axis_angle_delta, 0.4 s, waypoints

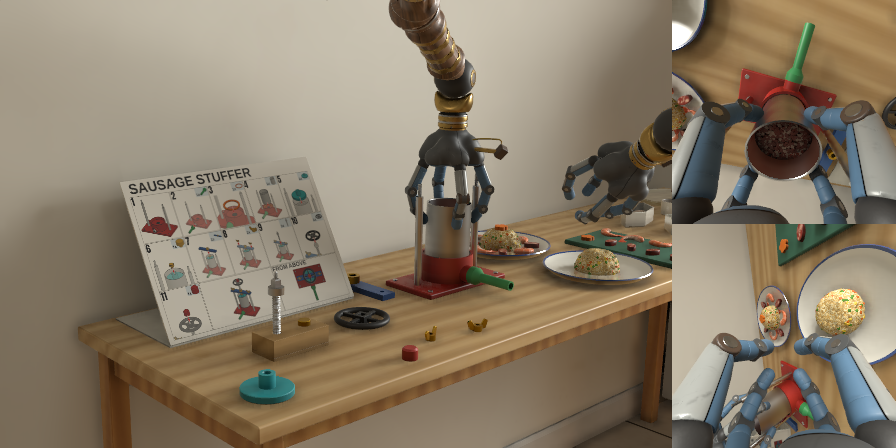R 543 -338 167, 76 -16 -63, -33 75 -58, 48, tips 0 -33 179, 33 0 179, 0 34 179, -34 0 179. L 708 -99 144, 1 1 -100, -87 49 -1, 85, tips 0 52 178, 53 1 179, 1 -53 178, -52 0 178. Base. Camera -590 1339 591, 73 -64 -24, -66 -75 0

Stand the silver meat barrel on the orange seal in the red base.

right position: 0.0 0.0 0.0; rotation: -0.94 0.33 0.11 0.1; gripper: 4.8; thumb: 0.0 0.0 0.0; index: -0.1 0.0 0.0; middle: 0.0 0.1 0.0; ring: 0.0 0.0 -0.1
left position: 0.0 0.0 -0.5; rotation: -0.52 0.86 -0.02 0.6; gripper: 7.0; thumb: 0.0 -2.1 -0.7; index: -3.0 0.0 -1.1; middle: -0.1 3.0 -1.0; ring: 2.9 0.0 -1.0
base: 0.0 0.0 0.0
